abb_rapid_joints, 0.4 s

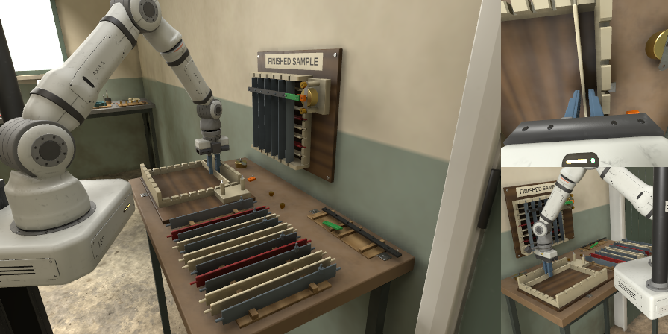R joints -55 42 103 0 35 -62, 372 440 26, 0 0 -100, 90 44 0, 15. Torso joints 518. Base. Camera 493 -622 423, 1 94 -34, 100 -2 -3
MoveAbsJ [-54.7,41.8,102.9,0.0,35.3,-61.7], vmax, fine, tool0;
g_MoveTo 15.4;
Set_torso [518.5];
Set_base [0.0,0.0,0.0];

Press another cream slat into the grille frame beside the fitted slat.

MoveAbsJ [-53.2,35.0,105.2,0.0,39.9,-59.9], vmax, fine, tool0;
Set_base [0.2,0.0,0.0];
